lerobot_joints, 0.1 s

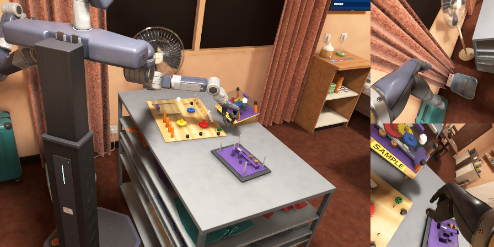R joints -3 60 84 86 -47 -56 -35, 430 -577 107, -11 -11 -99, 61 -79 2, 9, tips 15 30 124, 15 64 126, 6 43 74, -10 40 66, -21 39 59. L joints 93 67 -43 99 75 -100 -10, 367 495 325, 0 0 -100, -100 0 0, 96, tips 15 12 123, 21 -106 124, 4 -106 125, -13 -107 122, -28 -104 102. Torso joints 660. Base. Camera -1013 -669 924, 84 19 -52, 28 -96 10
{"right_j1.pos": -3.0, "right_j2.pos": 59.7, "right_j3.pos": 84.0, "right_j4.pos": 85.7, "right_j5.pos": -46.7, "right_j6.pos": -55.8, "right_j7.pos": -34.8, "right_grip.pos": 9, "right_thumb_x.pos": 15.1, "right_thumb_y.pos": 29.8, "right_thumb_z.pos": 124.0, "right_index_x.pos": 15.1, "right_index_y.pos": 64.2, "right_index_z.pos": 125.7, "right_middle_x.pos": 6.0, "right_middle_y.pos": 43.1, "right_middle_z.pos": 74.3, "right_ring_x.pos": -9.8, "right_ring_y.pos": 40.4, "right_ring_z.pos": 65.6, "right_little_x.pos": -21.1, "right_little_y.pos": 39.1, "right_little_z.pos": 59.3, "left_j1.pos": 92.8, "left_j2.pos": 67.0, "left_j3.pos": -43.1, "left_j4.pos": 99.4, "left_j5.pos": 74.8, "left_j6.pos": -100.4, "left_j7.pos": -9.6, "left_grip.pos": 100, "left_thumb_x.pos": 15.0, "left_thumb_y.pos": 12.0, "left_thumb_z.pos": 123.1, "left_index_x.pos": 21.1, "left_index_y.pos": -105.7, "left_index_z.pos": 124.2, "left_middle_x.pos": 4.0, "left_middle_y.pos": -106.2, "left_middle_z.pos": 125.3, "left_ring_x.pos": -12.5, "left_ring_y.pos": -106.9, "left_ring_z.pos": 121.5, "left_little_x.pos": -28.1, "left_little_y.pos": -104.4, "left_little_z.pos": 102.2, "t1.pos": 659.8, "forward.pos": 0.0, "left.pos": 0.0, "turn_left.pos": 0.0}

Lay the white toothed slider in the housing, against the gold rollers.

{"right_j1.pos": -7.4, "right_j2.pos": 61.6, "right_j3.pos": 84.3, "right_j4.pos": 81.1, "right_j5.pos": -55.2, "right_j6.pos": -52.5, "right_j7.pos": -21.4, "right_grip.pos": 9, "right_thumb_x.pos": 15.5, "right_thumb_y.pos": 30.0, "right_thumb_z.pos": 124.2, "right_index_x.pos": 15.7, "right_index_y.pos": 64.7, "right_index_z.pos": 125.7, "right_middle_x.pos": 5.9, "right_middle_y.pos": 43.2, "right_middle_z.pos": 74.6, "right_ring_x.pos": -9.9, "right_ring_y.pos": 40.6, "right_ring_z.pos": 65.2, "right_little_x.pos": -20.8, "right_little_y.pos": 39.0, "right_little_z.pos": 59.3, "left_j1.pos": 92.9, "left_j2.pos": 66.9, "left_j3.pos": -43.1, "left_j4.pos": 99.4, "left_j5.pos": 74.8, "left_j6.pos": -100.4, "left_j7.pos": -9.6, "left_grip.pos": 100, "left_thumb_x.pos": 15.0, "left_thumb_y.pos": 12.0, "left_thumb_z.pos": 123.1, "left_index_x.pos": 21.1, "left_index_y.pos": -105.7, "left_index_z.pos": 124.2, "left_middle_x.pos": 4.0, "left_middle_y.pos": -106.2, "left_middle_z.pos": 125.3, "left_ring_x.pos": -12.5, "left_ring_y.pos": -106.9, "left_ring_z.pos": 121.5, "left_little_x.pos": -28.1, "left_little_y.pos": -104.4, "left_little_z.pos": 102.2, "t1.pos": 660.1, "forward.pos": 0.0, "left.pos": 0.0, "turn_left.pos": 0.0}
